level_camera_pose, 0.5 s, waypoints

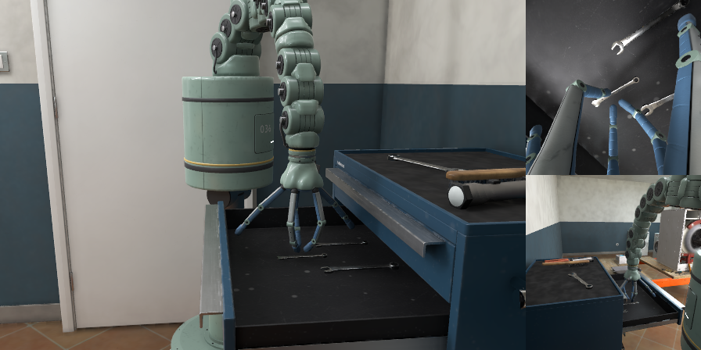R 87 368 977, 0 100 -1, 16 -1 -99, 21, tips 0 -17 192, 138 -45 165, 10 14 192, -10 13 192, -138 -45 165. Camera 400, 0 20 98, 100 0 0
R522592494500600499516499401021t500500500i500500500m500500500r500500500l500500500

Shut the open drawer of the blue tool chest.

R510575492506600500551497414022t500500499i499500500
